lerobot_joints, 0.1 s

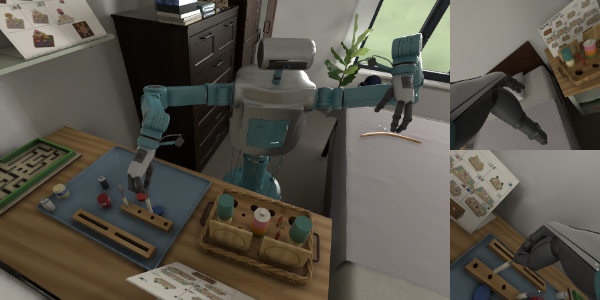R joints 120 69 -92 91 65 -71 46, 629 -466 207, 11 -5 -99, 92 -37 12, 0, tips 15 38 124, 21 53 125, 4 54 125. L joints 145 65 -72 110 98 -109 46, 431 320 394, 0 0 -100, -100 0 0, 96, tips 15 12 123, 21 -106 124, 4 -106 125. Torso joints 172. Base. Camera 1072 -215 778, -75 0 -66, -3 100 4
{"right_j1.pos": 120.3, "right_j2.pos": 68.6, "right_j3.pos": -91.6, "right_j4.pos": 90.9, "right_j5.pos": 64.6, "right_j6.pos": -71.0, "right_j7.pos": 46.5, "right_grip.pos": 0, "right_thumb_x.pos": 14.8, "right_thumb_y.pos": 38.3, "right_thumb_z.pos": 123.7, "right_index_x.pos": 21.2, "right_index_y.pos": 52.6, "right_index_z.pos": 125.2, "right_middle_x.pos": 4.3, "right_middle_y.pos": 53.9, "right_middle_z.pos": 124.9, "left_j1.pos": 144.6, "left_j2.pos": 65.4, "left_j3.pos": -71.8, "left_j4.pos": 109.6, "left_j5.pos": 98.4, "left_j6.pos": -109.2, "left_j7.pos": 45.9, "left_grip.pos": 100, "left_thumb_x.pos": 15.2, "left_thumb_y.pos": 12.0, "left_thumb_z.pos": 123.1, "left_index_x.pos": 21.2, "left_index_y.pos": -105.7, "left_index_z.pos": 124.2, "left_middle_x.pos": 4.1, "left_middle_y.pos": -106.2, "left_middle_z.pos": 125.3, "t1.pos": 172.2, "forward.pos": 0.0, "left.pos": 0.0, "turn_left.pos": 0.0}

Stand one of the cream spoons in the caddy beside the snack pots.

{"right_j1.pos": 123.9, "right_j2.pos": 63.0, "right_j3.pos": -89.3, "right_j4.pos": 86.7, "right_j5.pos": 66.4, "right_j6.pos": -76.8, "right_j7.pos": 45.2, "right_grip.pos": 0, "right_thumb_x.pos": 16.4, "right_thumb_y.pos": 49.0, "right_thumb_z.pos": 119.9, "right_index_x.pos": 20.2, "right_index_y.pos": 44.9, "right_index_z.pos": 121.9, "right_middle_x.pos": 4.3, "right_middle_y.pos": 52.0, "right_middle_z.pos": 123.6, "left_j1.pos": 144.3, "left_j2.pos": 65.6, "left_j3.pos": -71.9, "left_j4.pos": 109.8, "left_j5.pos": 98.3, "left_j6.pos": -108.9, "left_j7.pos": 45.9, "left_grip.pos": 100, "left_thumb_x.pos": 15.2, "left_thumb_y.pos": 12.0, "left_thumb_z.pos": 123.1, "left_index_x.pos": 21.2, "left_index_y.pos": -105.7, "left_index_z.pos": 124.2, "left_middle_x.pos": 4.1, "left_middle_y.pos": -106.2, "left_middle_z.pos": 125.3, "t1.pos": 173.6, "forward.pos": 0.2, "left.pos": 0.1, "turn_left.pos": 0.0}
